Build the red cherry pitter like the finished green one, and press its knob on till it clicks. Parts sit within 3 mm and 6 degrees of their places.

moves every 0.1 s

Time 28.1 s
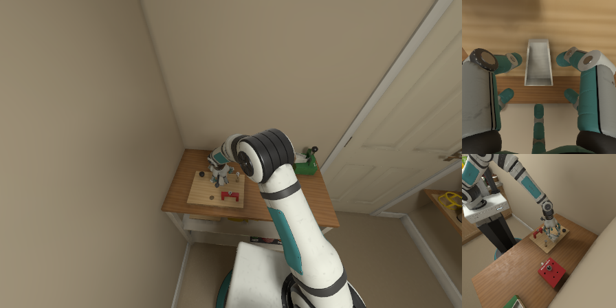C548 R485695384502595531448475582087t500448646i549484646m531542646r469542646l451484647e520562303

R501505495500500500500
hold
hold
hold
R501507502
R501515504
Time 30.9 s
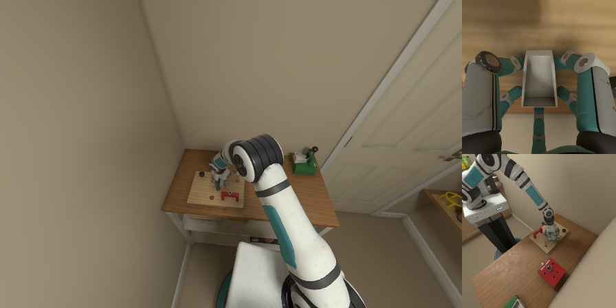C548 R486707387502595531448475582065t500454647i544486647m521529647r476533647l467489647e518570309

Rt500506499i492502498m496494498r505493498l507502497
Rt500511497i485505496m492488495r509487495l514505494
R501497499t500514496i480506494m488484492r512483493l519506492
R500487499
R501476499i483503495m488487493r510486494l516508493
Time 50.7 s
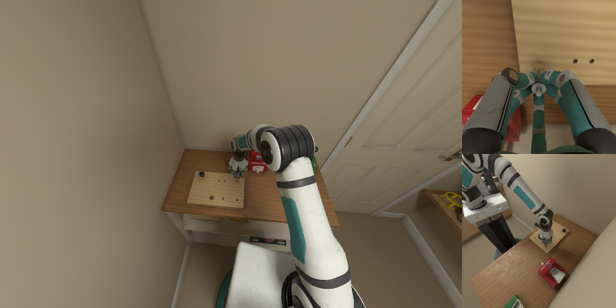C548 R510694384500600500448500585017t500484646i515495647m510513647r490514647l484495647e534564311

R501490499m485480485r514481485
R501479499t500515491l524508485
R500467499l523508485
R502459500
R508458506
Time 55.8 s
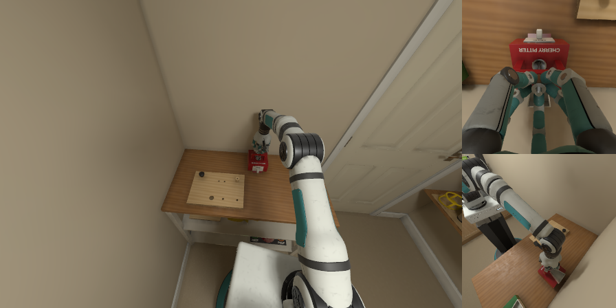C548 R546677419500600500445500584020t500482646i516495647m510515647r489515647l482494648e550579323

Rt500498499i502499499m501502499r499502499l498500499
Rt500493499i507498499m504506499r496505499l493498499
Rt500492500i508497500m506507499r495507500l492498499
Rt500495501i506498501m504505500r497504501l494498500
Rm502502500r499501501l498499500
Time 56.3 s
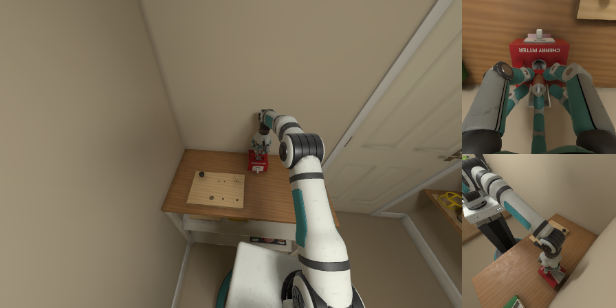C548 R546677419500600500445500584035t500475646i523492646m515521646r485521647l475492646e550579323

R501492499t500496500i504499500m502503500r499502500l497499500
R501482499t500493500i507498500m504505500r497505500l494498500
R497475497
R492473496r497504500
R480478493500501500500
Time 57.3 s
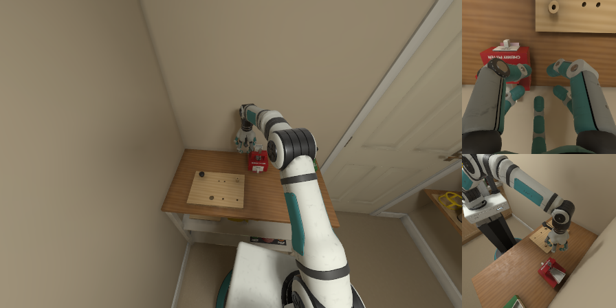C548 R518667411501600500446500584048t500468647i530490647m519525646r481526647l470490646e540571317

R453511486
R453513487
R453515487
R454516487
R454516487
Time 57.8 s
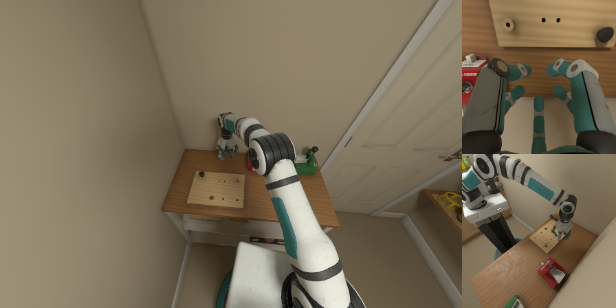C548 R492675404500600500447500585048t500468647i530490647m519525646r481526647l470490646e528574316

R455517487
R455518487
R456519488500501501500
R456521488
R457522488
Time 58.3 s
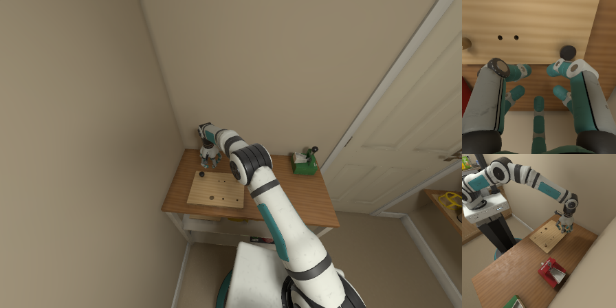C548 R467687398500600499448500585048t500468647i530490647m519525646r481526647l470490646e515585315

R461522488
R466523490
R476521492
R486518495
R494510497
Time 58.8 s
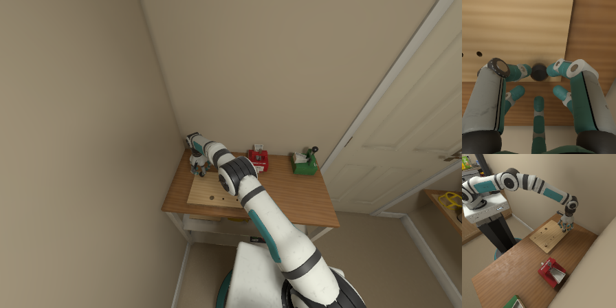C548 R453699394500600499448500585048t500468647i530490647m519526646r481526647l470490646e507598315

R499503498
hold
hold
hold
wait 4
R502504498
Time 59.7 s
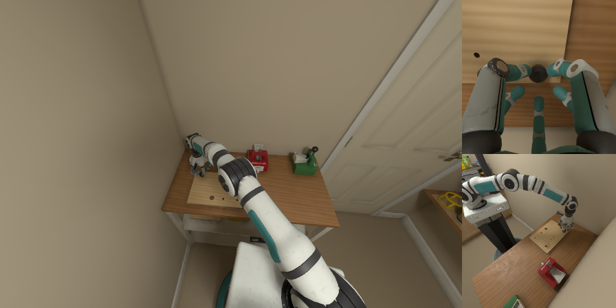C548 R452699394499600500448500585048t500468647i530490647m519526646r481526647l470490646e506599315

R502511498
R502515498
R501515498
R501512499501501500500
R501508499
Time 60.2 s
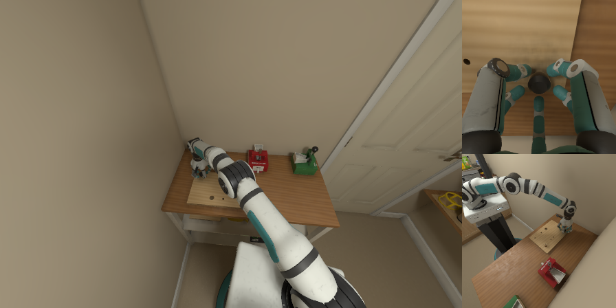C548 R453707394500600500448500586048t500468647i530490647m519526646r481526647l470490646e506604316

R501503498
hold
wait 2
Rt500502500i498500500m499499500r501499500l501500500
Rt500505500i495501500m497497500r503496500l505501500
hold
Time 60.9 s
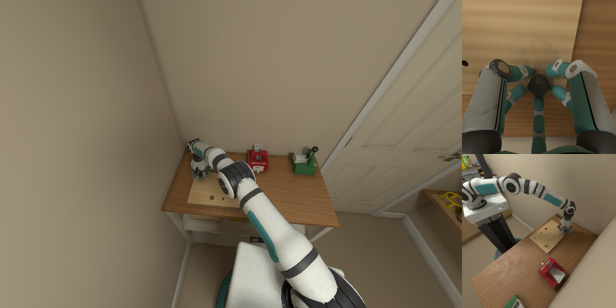C548 R453708394500600500449499586043t500471647i528491647m518524646r482524647l472490647e506605316

Rt500505500i495502500m497496500r503496500l505502500
Rt500505500i495502500m497496500r503496500l505502500
Rt500505500i495502500m497496500r503496500l505502500
Rt500505500i495502500m497496500r503496500l505502500
Rt500500499i499500500m499498500r500499500l505502500
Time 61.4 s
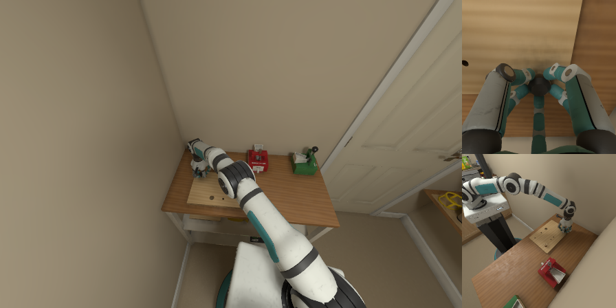C548 R453708394499600500449499586033t500477647i523493648m514520647r485520647l477493647e506604316

Rt500506497i491503496m495493496r506492496l508503496
Rt500518490i475508485m485479485r516479485l524508485
Rt500528482i463512471m477469472r523469472l536511472
Rt500529480i460513467m476467468r524467468l538512468
R501496499i461512468m476468470r524468470l537512470
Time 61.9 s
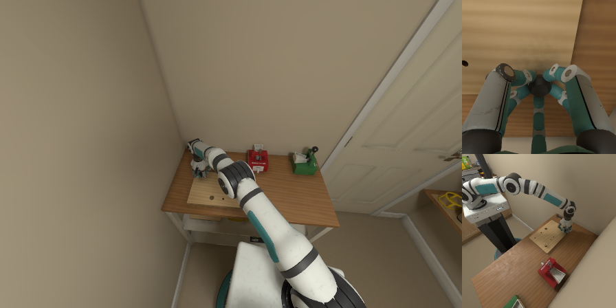C548 R453708394500600500449499586028t500479645i522494646m514519646r487518646l480494645e506605316

R501488499t500528482m476468470
R502479499
R509474500l536511471
R519473502500499500500
R531471506
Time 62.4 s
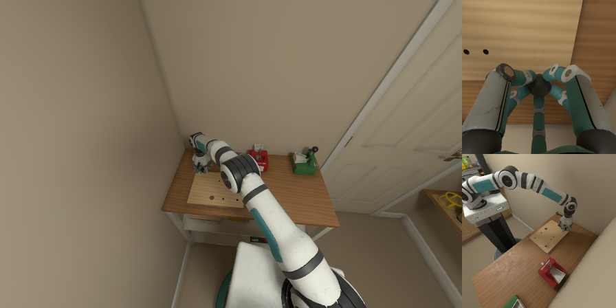C548 R458696396499600501448499585028t500479645i522494646m514519646r487518646l480494645e509595315

R541470509
R547472510
R548474510
R549475511500499499500
R549476511
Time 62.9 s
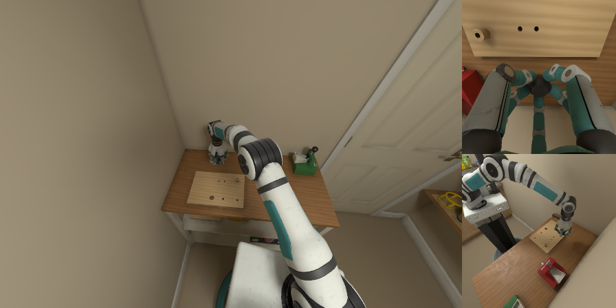C548 R483682402500600501447499585028t500479645i522494646m514519646r487518646l480494645e521580316

R550477510
R550478511
R551479511
R551480511500499500500
R551481511
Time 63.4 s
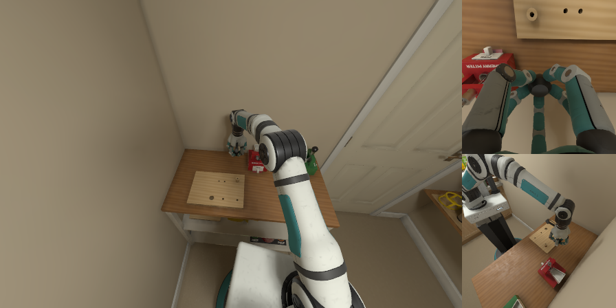C548 R511671410499600501446499584028t500479645i522494646m514519646r487518646l480494645e534572316

R551481511
R552483511t500527482i461511468m476468469r525469470
R552485511
R549488511500499499500
R544493510
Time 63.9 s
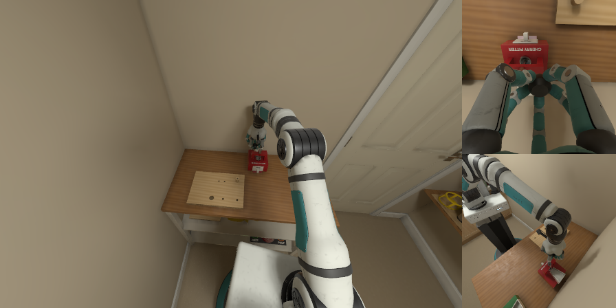C548 R538664417500600500445500584028t500479645i522494646m514519646r487518646l480494645e546571318

R533501507
R521507503
R509505501
R503500499
hold
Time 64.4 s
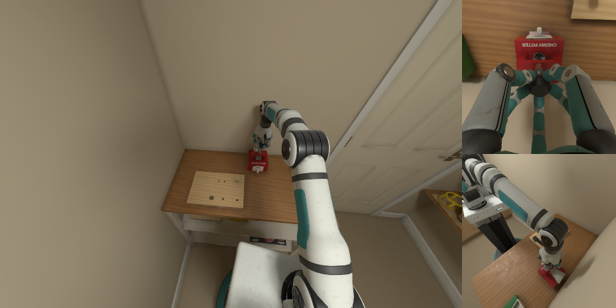C548 R546666419500600500446500584028t500479645i522494646m514519646r487518646l480494645e551574320

hold
hold
R502501499500500501500
R502503499501500502500
R502504498501500502500
R501504498
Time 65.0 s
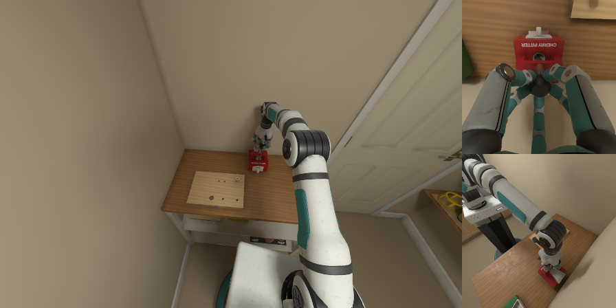C548 R546667419498600501446498584028t500479645i522494646m514519646r487518646l480494645e551574320

R501505498
R500505499i460510468m475468469r526470470
R500505499
R501504498
R501504498
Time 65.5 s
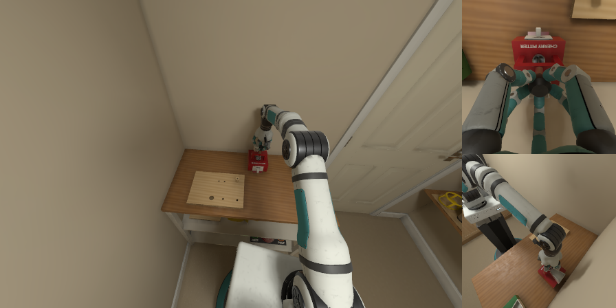C548 R546671419498600501445498584028t500479645i522493646m514519646r487519646l480494645e551575321

R501504499
R501506499
R501508498
R501510498
R501513498
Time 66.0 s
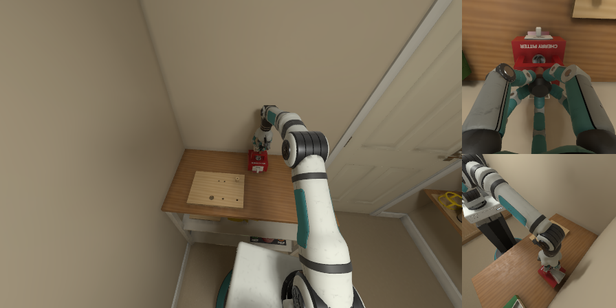C548 R546671420498600501446498584028t500479645i522493646m514518646r487519646l480494645e551576322

R501515498i461512469m476468470r523468470l536511471
R501517498
R501519498
R501521498
R501524498
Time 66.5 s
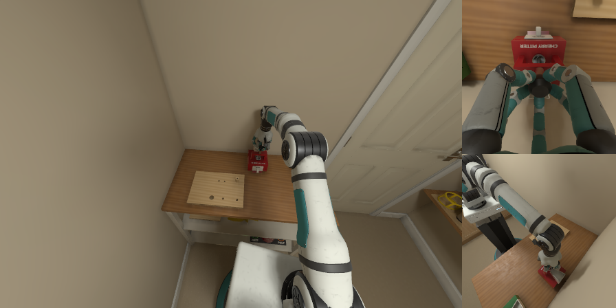C548 R546671420498600502445497584028t500479645i522494646m514518645r487518645l480494645e551577323

R501526498
R501501502500500500500
hold
R501502501
hold
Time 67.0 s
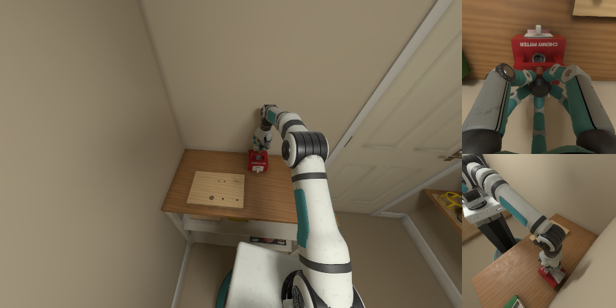C548 R546671420498600502445498584028t500479645i522494646m514518645r487518645l480494645e551576322

hold
hold
hold
R501498498500500500500
R501493497
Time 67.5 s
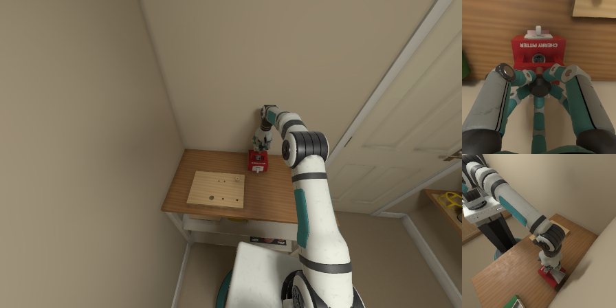C548 R546671419498600501445498584028t500479645i522494646m514518645r487518645l480494645e551576322

R501489497500500500500
R501486497
hold
R501496498
hold
hold
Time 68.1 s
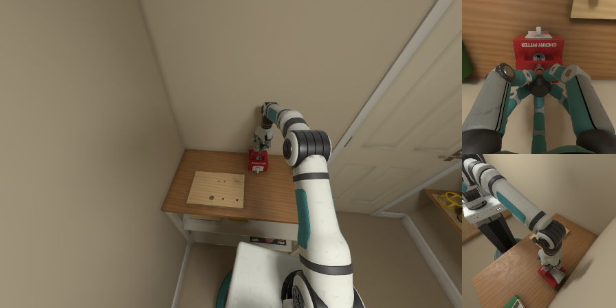C548 R546667419498600501445498584028t500479645i522494646m514518645r487518645l480494645e551574320

hold
R501504499501500499500
R500509499
R500509499501500499500
R501506499
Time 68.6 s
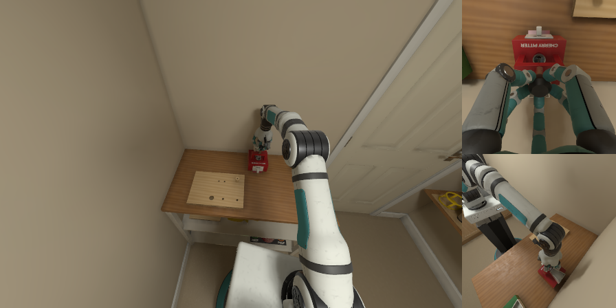C548 R546671419499600502445498584028t500479645i522494646m514518645r487518645l480494645e551575321

R501503499
hold
hold
R501499499
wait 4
Rt500528482l536512471
hold
hold
Rt500521488i470509480m482476481r518476481l527509481
Rt500506497i490503496m494492496r506492496l509503496
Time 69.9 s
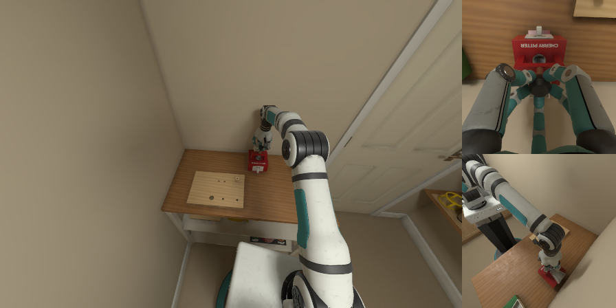C548 R546671419499600502445498584028t500479645i522494646m514518646r487518645l480494645e551575321

Rt500499500i500500501m500500501r500500501l500500501
Ri501500500m500501500r500500499l499500500
Rt500500499m500500499r500500499l500500499
Rt500500499i500500499m500500499r500500499l500500499
Rt500497499i502499499m501502499r499502499l498499499
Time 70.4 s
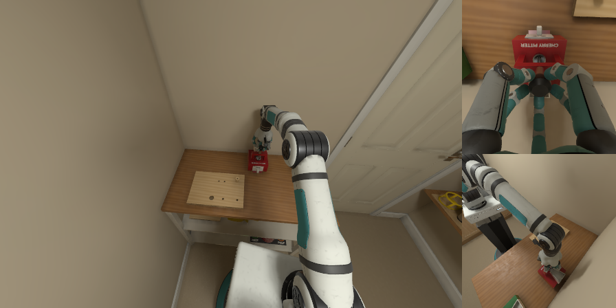C548 R546671419499600502445498584033t500476645i524493647m516520646r485520646l478493646e551575321

Rt500492501i507497500m504505500r496505500l492498500
Rt500491501i508497500m504507500r495506500l491497500
Rt500494501i505498500m502504501r497504501l493498501
R501495498t500498501l497499501
R501485498
